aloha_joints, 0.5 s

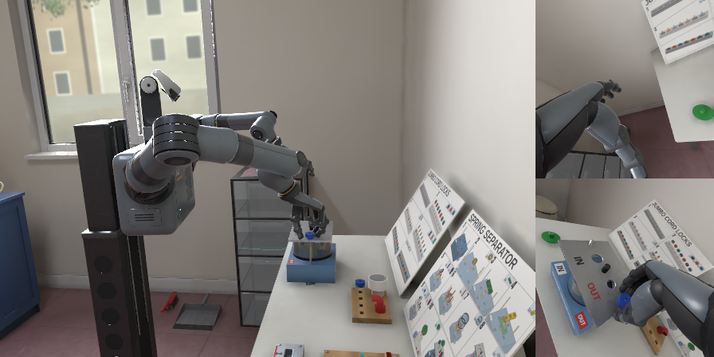R joints 112 80 -111 118 -96 40 -139, 507 -115 149, 1 -2 -100, 91 42 0, 32, tips 17 22 124, 26 71 124, 6 72 124, -13 40 67. L joints 124 119 -116 127 -103 67 -131, 461 329 213, 0 0 -100, -96 -28 -1, 96, tips 17 32 109, 31 -126 110, 6 -127 111, -20 -126 107. Torso joints 581. Base. Camera 479 -1294 573, -7 97 -22, 100 6 -5
[2.172, 2.085, -2.018, 2.212, -1.792, 1.167, -2.281, 1.00, 0.017, 0.032, 0.109, 0.031, -0.126, 0.110, 0.006, -0.127, 0.111, -0.020, -0.126, 0.107, 1.957, 1.391, -1.932, 2.058, -1.680, 0.703, -2.425, 0.34, 0.017, 0.022, 0.124, 0.026, 0.071, 0.124, 0.006, 0.072, 0.124, -0.013, 0.040, 0.067, 0.581, 0.000, 0.000, 0.000]

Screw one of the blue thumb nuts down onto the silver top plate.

[2.174, 2.083, -2.016, 2.211, -1.791, 1.171, -2.281, 1.00, 0.017, 0.032, 0.110, 0.031, -0.125, 0.110, 0.006, -0.127, 0.112, -0.020, -0.126, 0.107, 1.945, 1.415, -1.958, 2.027, -1.548, 0.625, -2.661, 0.34, 0.017, 0.022, 0.124, 0.026, 0.070, 0.124, 0.006, 0.072, 0.125, -0.013, 0.040, 0.066, 0.580, 0.000, 0.000, 0.000]
